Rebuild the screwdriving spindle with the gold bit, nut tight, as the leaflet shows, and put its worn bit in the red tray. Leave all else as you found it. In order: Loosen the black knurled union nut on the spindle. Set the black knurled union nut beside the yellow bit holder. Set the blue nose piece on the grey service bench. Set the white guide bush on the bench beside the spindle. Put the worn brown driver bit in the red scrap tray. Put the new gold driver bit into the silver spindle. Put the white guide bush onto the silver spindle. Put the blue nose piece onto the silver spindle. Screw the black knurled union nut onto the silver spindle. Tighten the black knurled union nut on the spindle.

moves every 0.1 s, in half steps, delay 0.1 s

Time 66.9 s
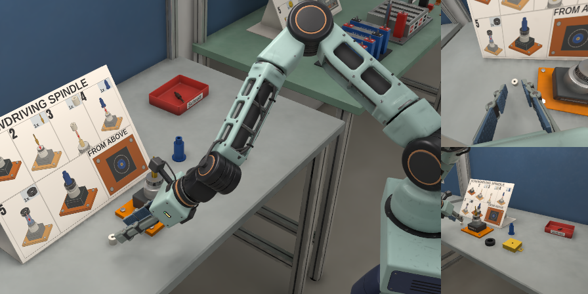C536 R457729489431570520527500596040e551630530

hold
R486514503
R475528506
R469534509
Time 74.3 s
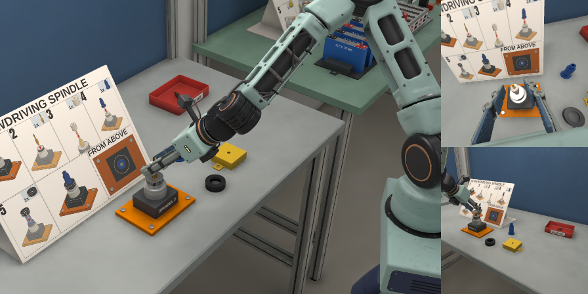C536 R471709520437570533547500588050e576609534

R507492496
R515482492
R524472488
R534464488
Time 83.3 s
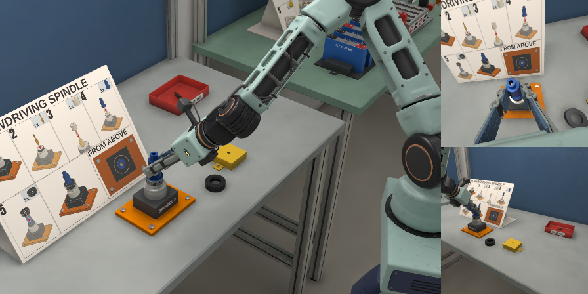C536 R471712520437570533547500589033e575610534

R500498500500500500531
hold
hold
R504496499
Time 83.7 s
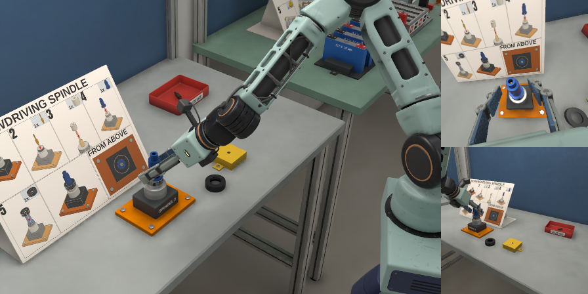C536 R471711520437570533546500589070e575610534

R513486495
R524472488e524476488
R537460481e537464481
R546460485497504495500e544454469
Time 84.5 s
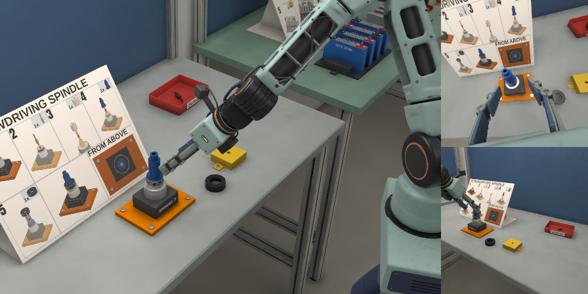C536 R487704518449580531553501585070e589598526

R553534535479514474500
R549538542481514474500e515532546
R543538549482514476500e509542553
R535540553480514476500e503550555
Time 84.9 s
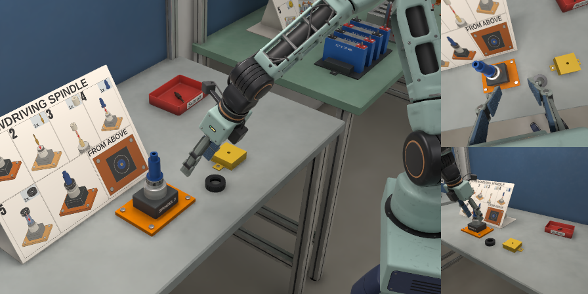C536 R498711526468592522562502579070e593604535

R528540557480514476500
R524544556481514474500
R520546551482514476500
R513548538483514479500
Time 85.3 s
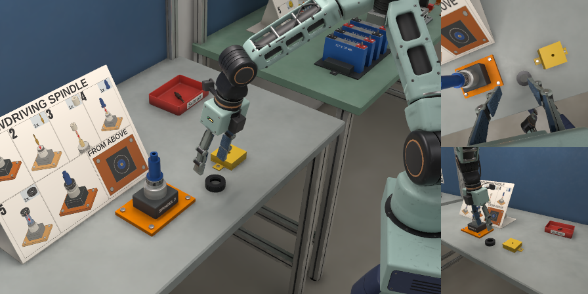C536 R505720538488599510570502571070e590616546

R510546524485512481500
R507534511490508486500
R503516503
R500502502500500500500
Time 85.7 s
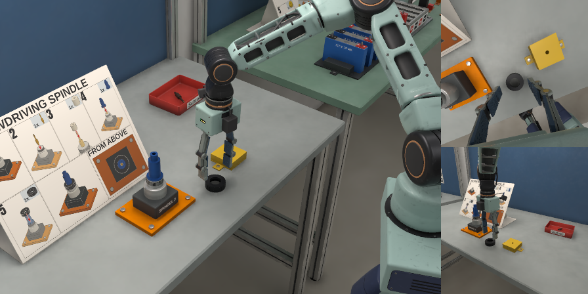C536 R506729543501600499575500566070e586624550

hold
hold
R500514498500500500496
R500532498
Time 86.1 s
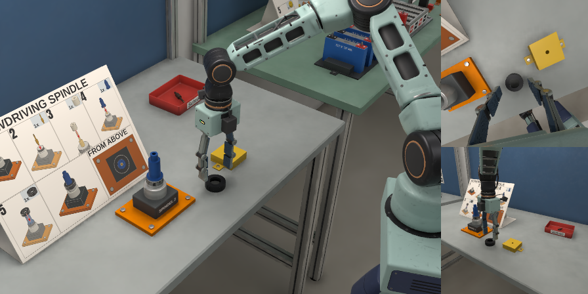C536 R506729543500600500575500566070e586624550

R500542500e494522510
R500538500e494522510
R502528500e496514507
R500518500e497508503
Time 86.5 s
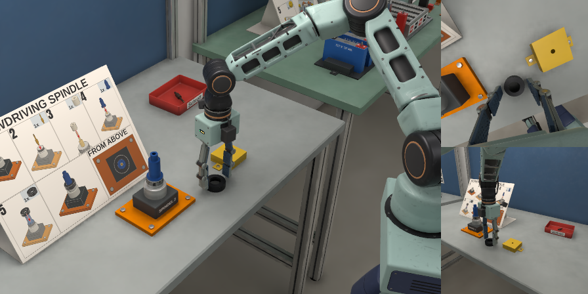C536 R506737543501600499575500566066e584629552

R500508500502500501500e500504502
R500502500e502500500
Re500498500
hold
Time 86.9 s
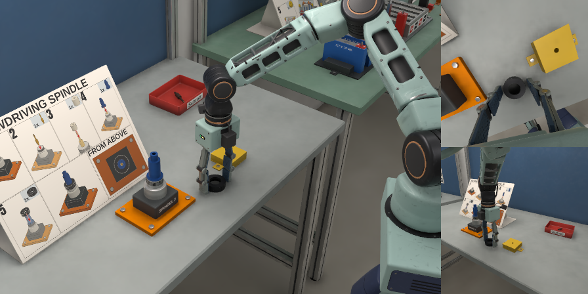C536 R506739543500600500575500566066e584629552

R500500500500500500460
R500500500500500500460
R500500500500500500460
R500500500500500500460
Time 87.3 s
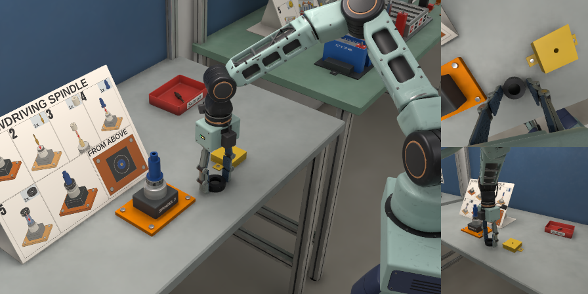C536 R506739543500600500575500566054e584629552

R500502500500500500460
R500502500500500500490
R500502500500500500490
R500502500498500500490
hold
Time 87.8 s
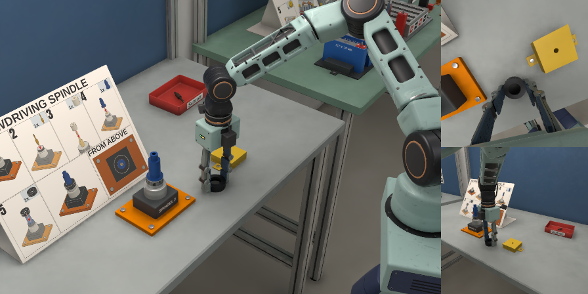C536 R506739543500600500575500566050e584629552

hold
hold
R500502500500500500500
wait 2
R500494500
R500484500
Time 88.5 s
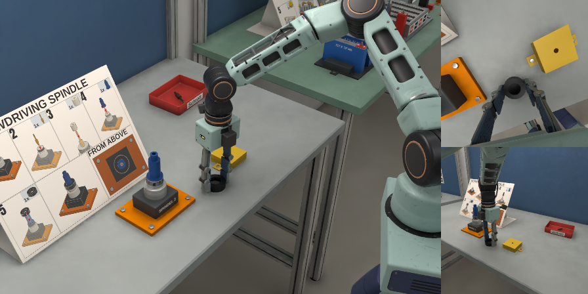C536 R506739543500600500575500566050e584629552

R500466500
R498452500
R493438497
R488430495
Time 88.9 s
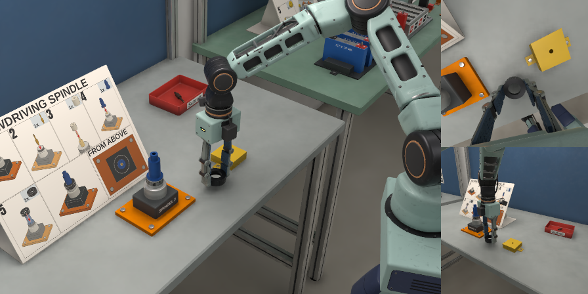C536 R506730543500600500575500566050e586624550

R481422490
R476416485e495476481
R469412483
R464414480
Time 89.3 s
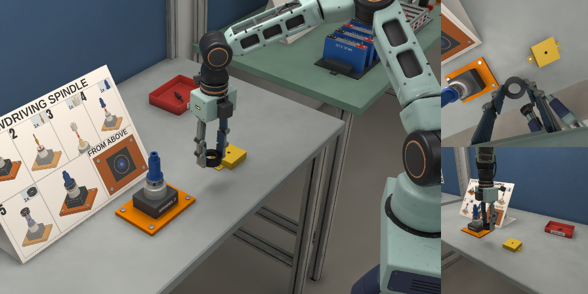C536 R502713540500600500575500566050e585618545

R457422473
R447436467
R435454460
R425474454
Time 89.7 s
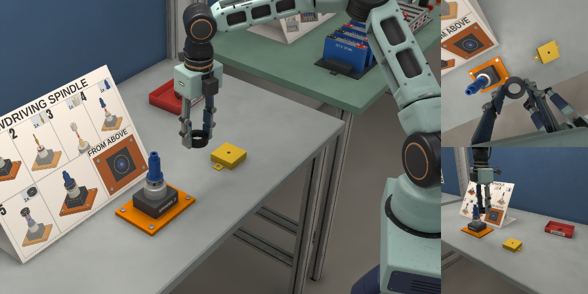C536 R491696534500600500575500566050e576615539

R420488451
R423498455e426530472
R439502461
R454504472
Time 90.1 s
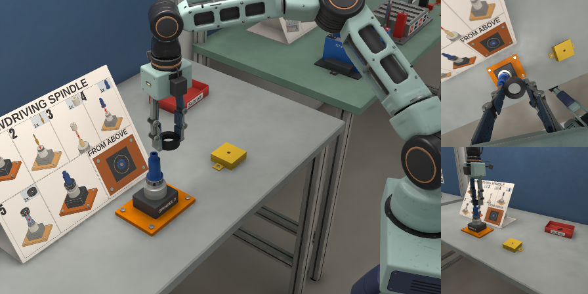C536 R475694523500600500575500566050e560621532

R475516483
R493532496
R500536500
R500532502500500500500
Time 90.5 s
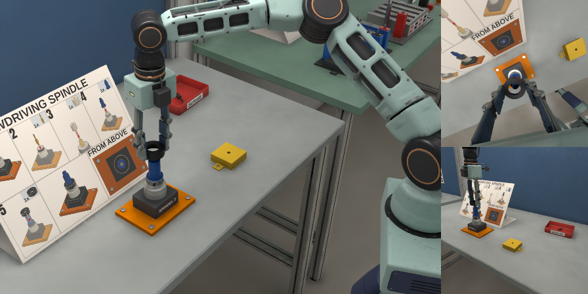C536 R470699520500600500575500566050e557623532

R500518500
hold
hold
R500500500
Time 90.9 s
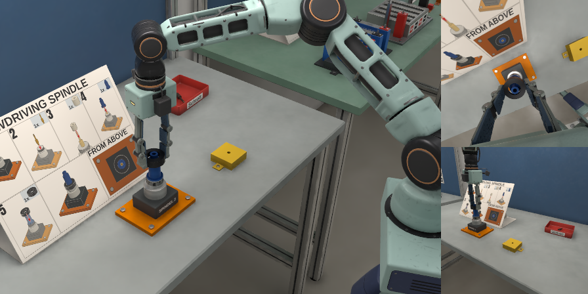C536 R470702520500600500575500566050e556624532

R500500500
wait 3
R502504500
R502508500
R502510500
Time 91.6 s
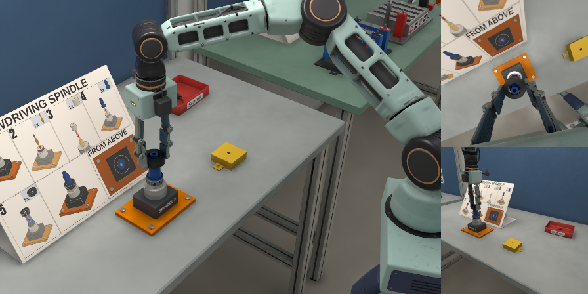C536 R470703520500600500575500566050e556624532

R502508500
R502508500
R500506500
R500504500
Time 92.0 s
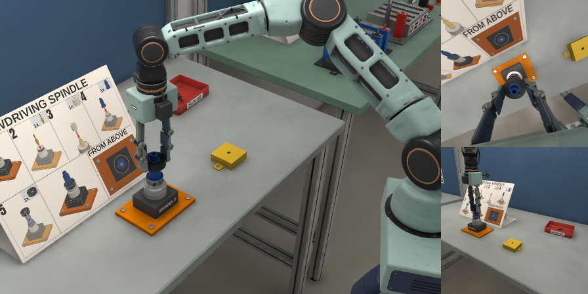C536 R470705520500600500575500566050e556625532

hold
hold
hold
R500514500
R500530500
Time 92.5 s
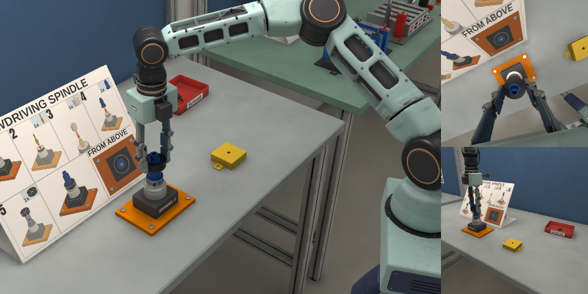C536 R470706520500600500575500566050e556625533

R498536500
R500532500
R500524498e496516507
R500516500
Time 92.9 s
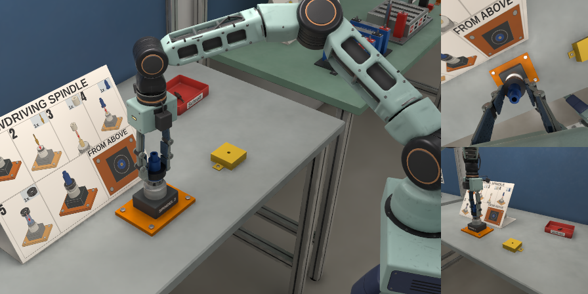C536 R470713520500600500575500566050e555629534

R500508500
hold
hold
R500506500500544500500
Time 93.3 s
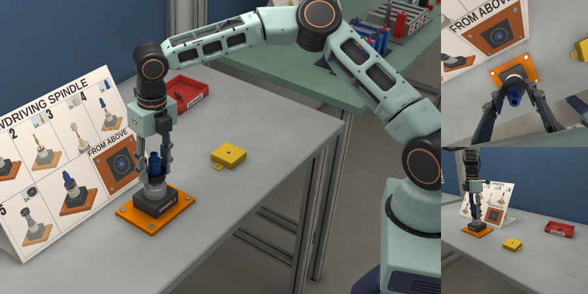C536 R470714520500600500575500566049e555629534

R500506500500588500500
R500506500500606498500
R500506500500610498500e496484482
R498506500500610498500
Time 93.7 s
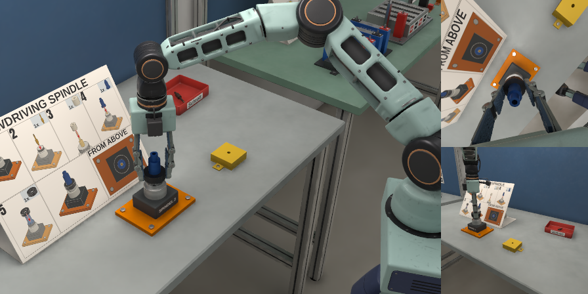C536 R470714520500600500600500498049e555624530

R498504500500610498500
R498504500500612498500
R498504500500612498500e493484479
R498504500500612498500
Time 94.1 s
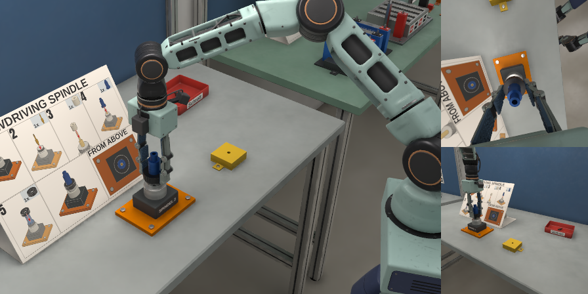C536 R470714520499600500566501425049e554620525

R498504500500612498500
R498504500500612498500
R498504500498610499500e493490479
R498504500498610499500
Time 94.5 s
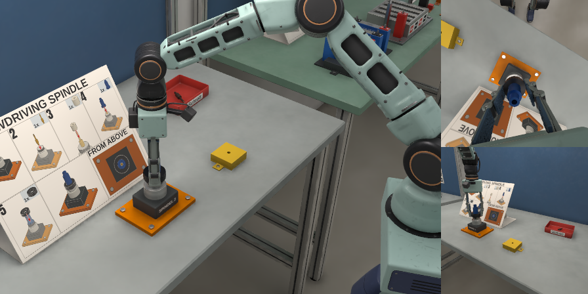C536 R470714520500600501488501401049e552616520

R498502500498610500500
R498502500498612500500
R498502500500610500500e495490479
R500502500500610500500
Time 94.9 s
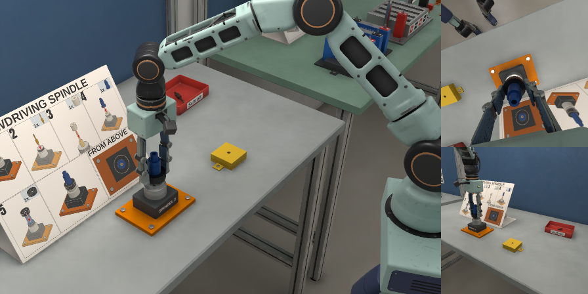C536 R470714520500600500419500442049e551613514

R500502500500610500500
R500502500500608500500
R500502500500608500500
R500500500500608500500e494494477
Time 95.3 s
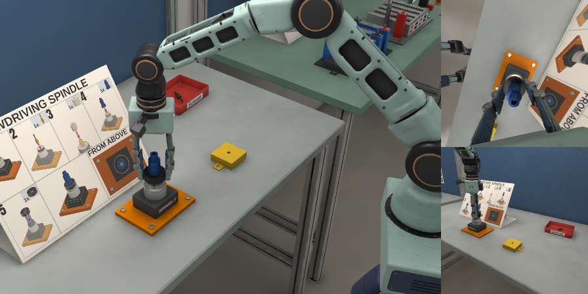C536 R470714520500600500402500522049e549611508

R500500500500608500500
R500500500500606500500
R500500498502600500500
R500500498502558500500
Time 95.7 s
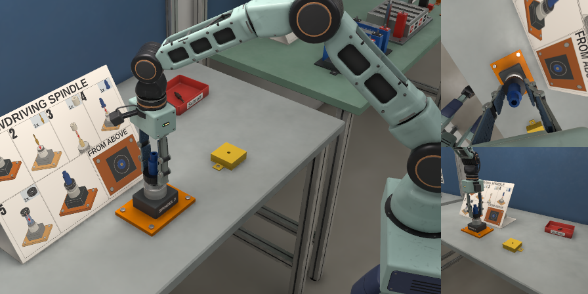C536 R470714520500600500448500585049e548610502

R500500498500520500500
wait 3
R500500500500500500512
hold
hold
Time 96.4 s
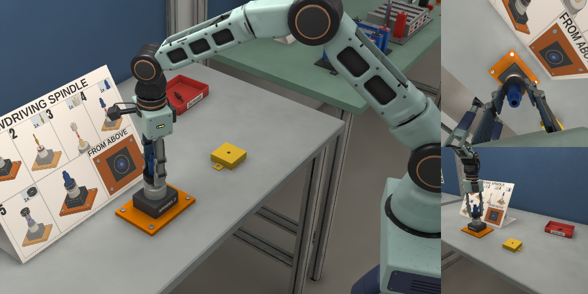C536 R470714520500600500456500590049e548610501

hold
hold
R500500500
R500500500500492500500
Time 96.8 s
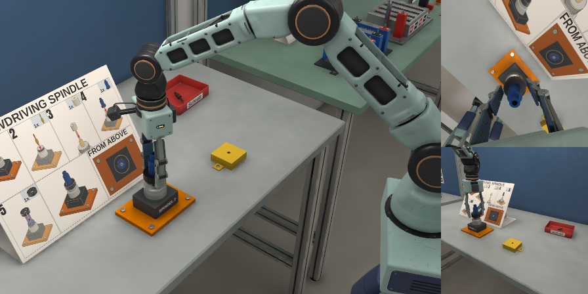C536 R470714520500600500456500590062e548610501

R500500500500454500500
R500500500500416500500e508504527
R500500502500396500500
R500500502500390500500
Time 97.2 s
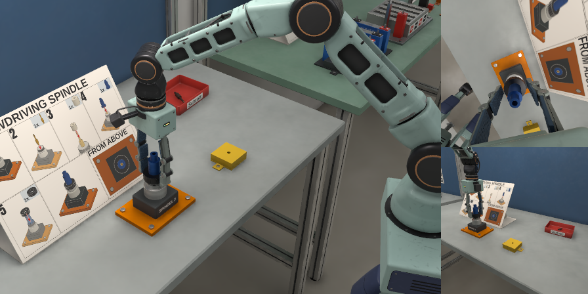C536 R470714520500600500416500554062e549610505

R500500500500390500500
R500500500500392500500
R500500500500390500500e508510533
R500500500500394500500
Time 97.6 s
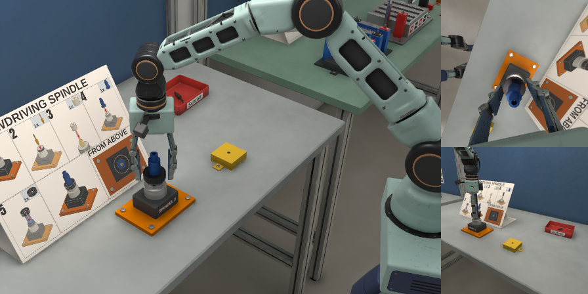C536 R470714520500600500403500474062e550612511

R500500502500392500500
R500500500500392500500
R500502500500390500500
R500502500498390500500e506520534
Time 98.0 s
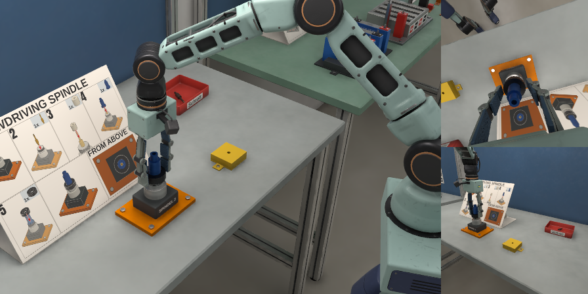C536 R470714520500600500454500411062e552614517

R500500500500392500500
R500500502500392500500
R500498500500392500500
R500500500500390500500e505522530
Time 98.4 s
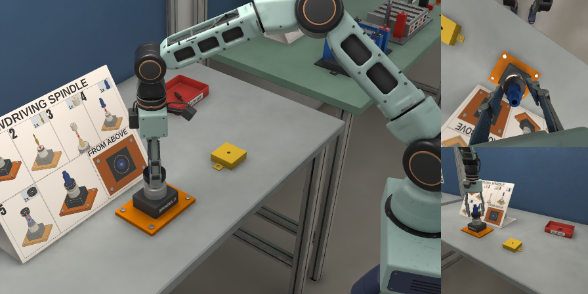C536 R470714520500600500536500407062e553618523

R500500500500392500500
R500500500500392500500
R498500500500392502500
R500502500500390500500e504524524
